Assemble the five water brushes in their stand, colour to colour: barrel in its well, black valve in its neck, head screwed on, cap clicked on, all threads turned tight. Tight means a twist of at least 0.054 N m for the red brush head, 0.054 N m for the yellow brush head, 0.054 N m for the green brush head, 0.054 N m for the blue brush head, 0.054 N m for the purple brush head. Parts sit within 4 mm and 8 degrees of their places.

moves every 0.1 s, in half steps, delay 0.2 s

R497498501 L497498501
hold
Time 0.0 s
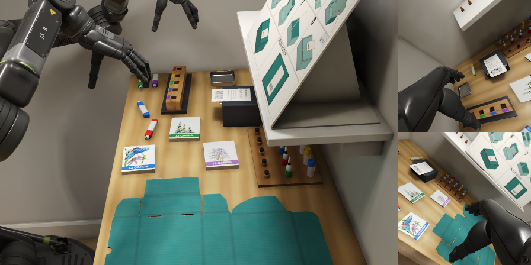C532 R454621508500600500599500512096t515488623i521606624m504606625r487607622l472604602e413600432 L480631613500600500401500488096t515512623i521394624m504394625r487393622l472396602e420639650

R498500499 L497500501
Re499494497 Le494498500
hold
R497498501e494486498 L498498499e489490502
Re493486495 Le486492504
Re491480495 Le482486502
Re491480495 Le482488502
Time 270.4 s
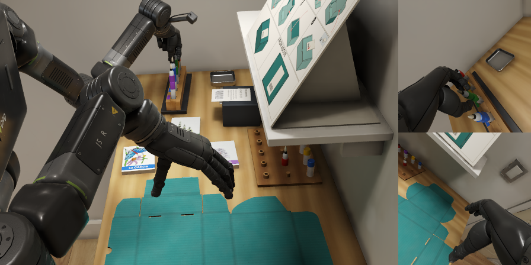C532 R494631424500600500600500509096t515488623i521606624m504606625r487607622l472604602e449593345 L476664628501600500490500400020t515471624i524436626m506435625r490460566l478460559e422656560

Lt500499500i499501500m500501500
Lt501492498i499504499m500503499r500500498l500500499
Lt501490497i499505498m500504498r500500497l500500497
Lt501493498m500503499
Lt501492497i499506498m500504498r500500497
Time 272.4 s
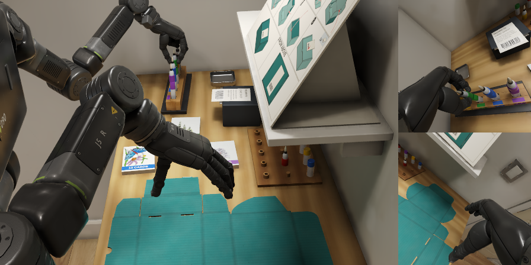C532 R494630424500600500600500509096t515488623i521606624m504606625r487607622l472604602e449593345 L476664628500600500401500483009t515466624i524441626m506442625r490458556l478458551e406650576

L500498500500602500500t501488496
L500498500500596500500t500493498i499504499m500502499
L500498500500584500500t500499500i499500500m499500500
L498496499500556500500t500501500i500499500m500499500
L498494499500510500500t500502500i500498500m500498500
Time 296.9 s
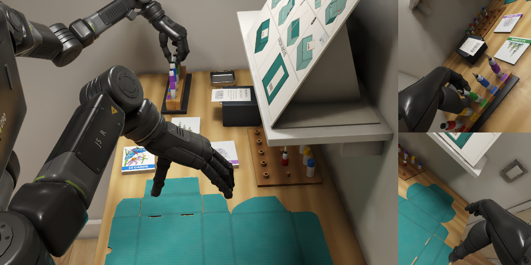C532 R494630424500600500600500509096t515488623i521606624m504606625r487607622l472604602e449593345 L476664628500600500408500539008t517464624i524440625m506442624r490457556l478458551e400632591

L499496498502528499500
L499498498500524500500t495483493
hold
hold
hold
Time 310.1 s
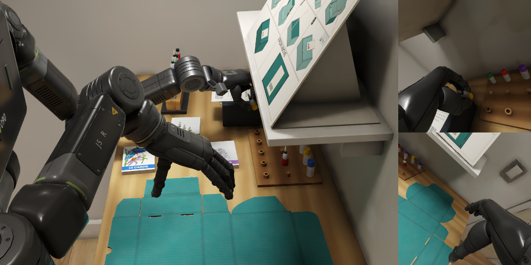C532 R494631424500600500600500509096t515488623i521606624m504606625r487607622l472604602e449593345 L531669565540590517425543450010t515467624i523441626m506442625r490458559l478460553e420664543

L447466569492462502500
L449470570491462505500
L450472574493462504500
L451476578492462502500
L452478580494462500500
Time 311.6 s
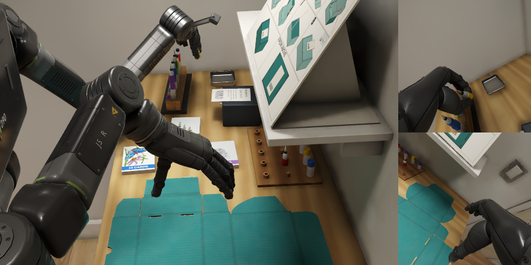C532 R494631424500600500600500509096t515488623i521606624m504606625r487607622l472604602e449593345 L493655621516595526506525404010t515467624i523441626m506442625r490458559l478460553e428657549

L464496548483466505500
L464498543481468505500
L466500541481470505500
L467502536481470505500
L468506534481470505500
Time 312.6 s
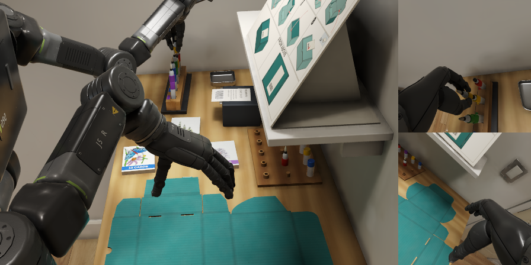C532 R494631424500600500600500509096t515488623i521606624m504606625r487607622l472604602e449593345 L477658640500600500553500415010t515467624i523441626m506442625r490458559l478460553e440638564

L499498498500500500500
hold
L498502501
L498504501
L498506501
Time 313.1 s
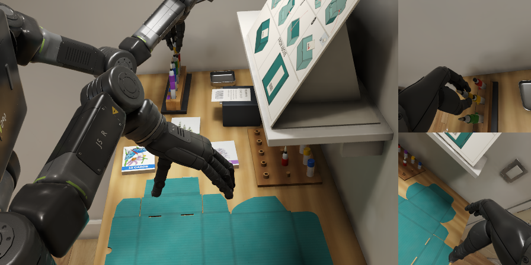C532 R494631424500600500600500509096t515488623i521606624m504606625r487607622l472604602e449593345 L478658640500600500553500415010t515467624i523441626m506442625r490458559l478460553e440637564

L498506499
L498508499
L498508499
L498508499
L498508499
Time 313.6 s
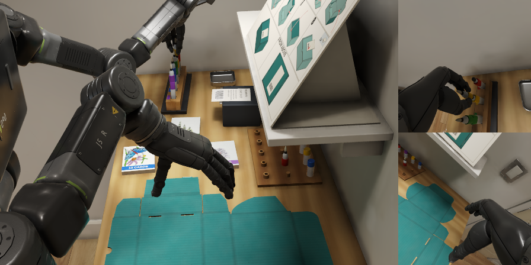C532 R494631424500600500600500509096t515488623i521606624m504606625r487607622l472604602e449593345 L477661640500600500553500415010t515467624i523441626m506442625r490458559l478460553e440638564

L499508498
L499506498
L499506498
L498506499
hold
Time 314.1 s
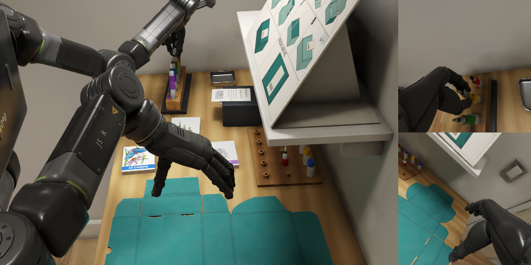C532 R494631424500600500600500509096t515488623i521606624m504606625r487607622l472604602e449593345 L477664640500600500553500415010t515467624i523441626m506442625r490458559l478460553e439639563

hold
hold
L500500500500530500500t500493498r500500499
L500500500500562500500t500492498i500504499
L498502499500586500500r500499498l500499499e438556501
L497502497500600500500
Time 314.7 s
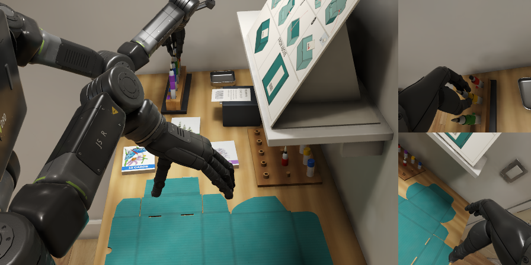C532 R494631424500600500600500509096t515488623i521606624m504606625r487607622l472604602e449593345 L478664640500600500547500412010t515467624i523442626m506442625r490458559l478460553e438641563

L498500499500608500500
L498500499500608500500
L498502501500608500500t500494498
L498500501500608500500
L498500499499608498500i499503499r500500501
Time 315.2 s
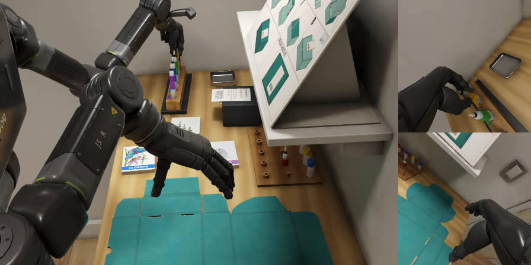C532 R494630424500600500600500509096t515488623i521606624m504606625r487607622l472604602e449593345 L477664640499600500455500411009t515466624i524442626m506442625r490457557l478459552e419651568

L498500499499608498500
L498500499499608498500t501492498i499504498
L498500501500606500500t500494498i499503499r500500499
L498500501499594498500t500498500i500501500m500501500r500500499
L499498498499576498500t500501500i500499500m500499500
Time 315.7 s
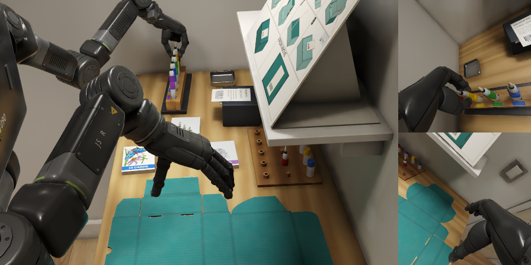C532 R494630424500600500600500509096t515488623i521606624m504606625r487607622l472604602e449593345 L477664640499600500403499476010t515466624i524442626m506442625r490457558l478459552e412644579

L499494496499532498500t500502500i500499500m500498500
L501490496500486500500t500502500i500498500m500498500
L499492496500454500500t500502500i500498500m500497500
L499494496500436500500t500505500i500493500m500494500r500500502l500501501e490558463
L499496496500418500500t500504500m500494500r500502503l501501504
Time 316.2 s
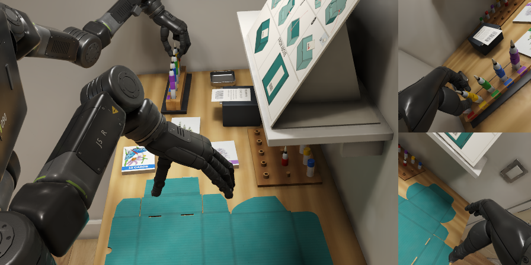C532 R494631425500600500600500509096t515488623i521606624m504606625r487607622l472604602e449593345 L477663640500600500401500516014t515469624i524439626m506440625r490458557l478459552e413636585

L501496498500406500500r500503504l500500503
L501496498500402500500r500502504l500500503
L501498498500400500500r500501503e525536449
L501498498502400499500l500500502
L501496498502398499500r500500502
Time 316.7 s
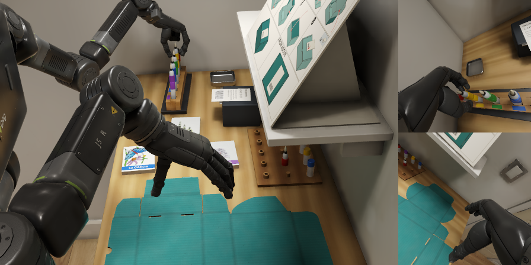C532 R494630424500600500600500509096t515488623i521606624m504606625r487607622l472604602e449593345 L477663640500600500414500450024t515473624i524433626m506433625r490460562l478459556e412648575

L501496498501400502500r500499503l501502503
L502496499501400502500
L502498499501400502500
L502498499500402500500t500498500i500505499m500503500
L502496499500412500500t500496500i500507499m500505500
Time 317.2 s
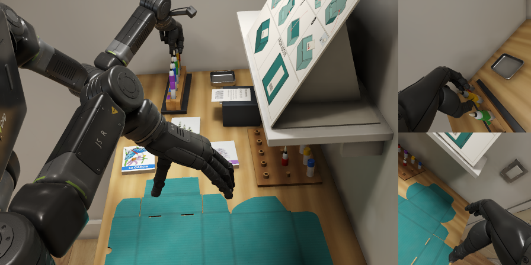C532 R494631424500600500600500509096t515488623i521606624m504606625r487607622l472604602e449593345 L477663640501600500494500400025t515473624i524433626m506433625r490460566l479461560e428649564

L499496498501428502500t500496500m500505500
L498496499501456502500t500496500i500505500m500505500
Lt500497500m500504500
Lt500496500
L498498499498500501500t500498499m500502499
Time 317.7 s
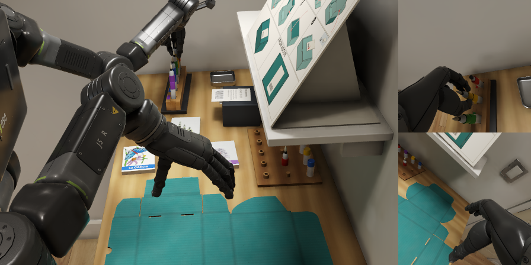C532 R494631424500600500600500509096t515488623i521606624m504606625r487607622l472604602e449593345 L478663640500600501552501415013t515468624i524440625m506439625r490460566l479461560e439640564

Lt501491497i499504498m499505497r500500498l500499498
L499498498500500500500t502484494i498508497m499508496r500500497l501500497
L499498498500516500500t502483494i498508497l501500497
L499498498500544500500m500508497r500500497l501500497
L498498499500572500500t501487496i499507498m500507497r500500497
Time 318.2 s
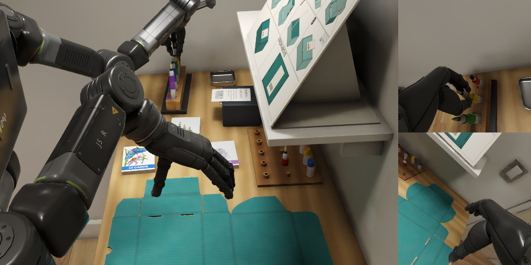C532 R494631424500600500600500509096t515488623i521606624m504606625r487607622l472604602e449593345 L478663640500600500552500415009t516466623i524442625m506442625r491460564l479461558e438640564

L496498499499592498500t500490497i499506498m500505498l500500498
L496498499499602498500r499500497l500500498e428542516
L496498499500608500500t500489497l500500498
L498498499500606500500t500487496i498507498m500506498r500499497l500499498
L498498501499606498500t500485495m500507497l500499498
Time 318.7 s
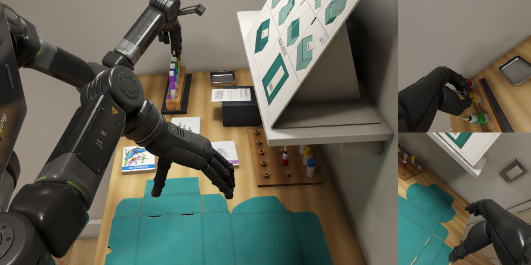C532 R494631424500600500600500509096t515488623i521606624m504606625r487607622l472604602e449593345 L477663640500600500491500400009t516466623i524442625m506442625r490460560l479461554e426650564

L498498501499606498500t500484494i498508497r500499498
L496498501500608500500r499499498l500499499
L498498501500608500500t501485495l500499499
L498498501498606499500
L498496501498598499500t500492498i499504499m500504499
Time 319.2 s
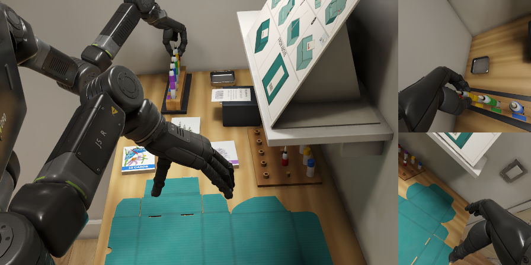C532 R494630424500600500600500509096t515488623i521606624m504606625r487607622l472604602e449593345 L477663640499600501413500450008t515465623i523442625m506442625r490459557l479459552e413648575

L498496499498586499500t500499500i500500501m500501500r500500501l500501501
L498496499500554500500t500501500i500499500m500499500
L498496499500508500500t500501500i500499500m500498500
L499496496500468500500t500502499i500498499m500497499
L499496496500444500500t500502500i500497500m500497500e487554468
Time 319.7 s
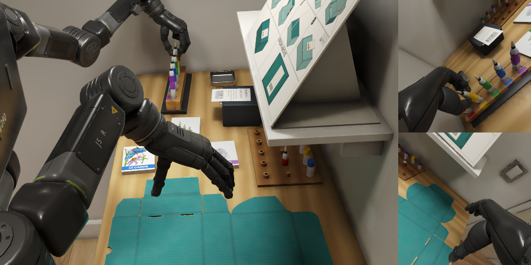C532 R494630425500600500600500509096t515488623i521606624m504606625r487607622l472604602e449593345 L477663640500600500403500525011t515467624i524441626m506441625r490458557l478460552e414632588

L499496496500426500500t500505500i500494500m500494500r500501502l501500502
L499498498500412500500r501503503l501500503
L499498498500404500500r500501506l501501503e504556449
L501498496500400500500l501502503
L501498496500400500500i500499500r500500503l501502503
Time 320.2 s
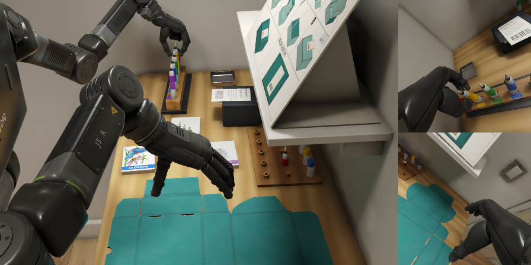C532 R494630424500600500600500509096t515488623i521606624m504606625r487607622l472604602e449593345 L477663640500600500406500466023t515472624i524434625m506434625r490460560l478460554e411647577

L501498498500400500500r500500502
L501496498500400500500r500500502l500500502
L503496497501400502500
L503496497501398502500
L502498499501400502500l500499501
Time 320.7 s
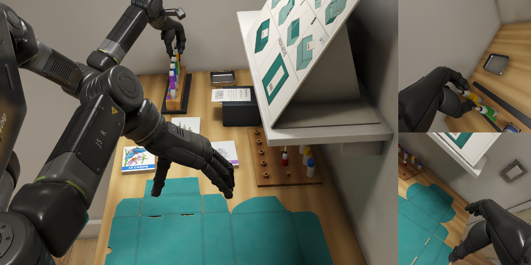C532 R494630424500600500600500509096t515488623i521606624m504606625r487607622l472604602e449593345 L477663640501600499459500409024t515473624i524433625m506433625r490460565l479462558e419651568

L502498499501408502500t500497501i500505500m500505500
L502496499501418502500r500500501
L501496498501442502500t500496500i500505500m500505500
L499496498500472500500t500495500i500505500m500505500
Lt500498500i500501500m500501500
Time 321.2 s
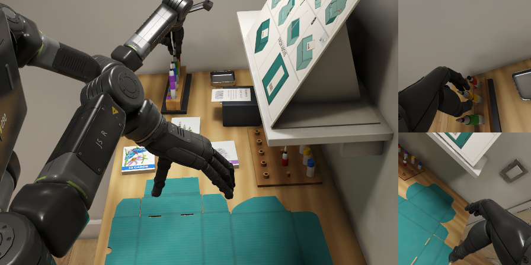C532 R494631424500600500600500509096t515488623i521606624m504606625r487607622l472604602e449593345 L478663640500600500547500412018t515471625i524437625m506437625r490460566l478461559e437641564

Lt500492498i499504499m500503499r500499499l500500499
L498498499t501485495i499507497m500506497r500500497l501500497
Lt502481493i499509497m500509496
Lt502483494r500500497
Li498509497m499509496r500500497l501500498
